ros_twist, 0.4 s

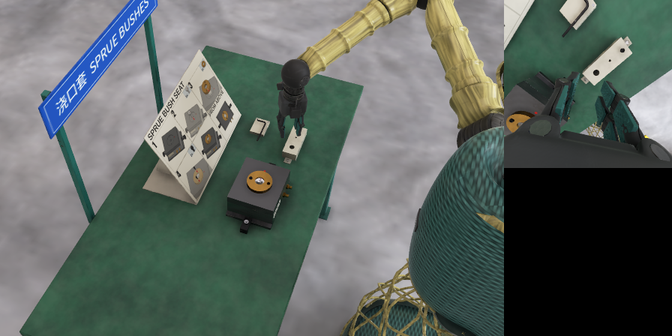R 624 -318 143, 0 0 -100, -89 -47 0, 40. Camera 392 901 1477, 17 -60 -78, -95 -31 2

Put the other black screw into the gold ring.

twist: {linear: {x: -0.049, y: -0.183, z: -0.084}, angular: {x: 0.00, y: -0.01, z: 0.00}}
gripper: {position: 0.044}
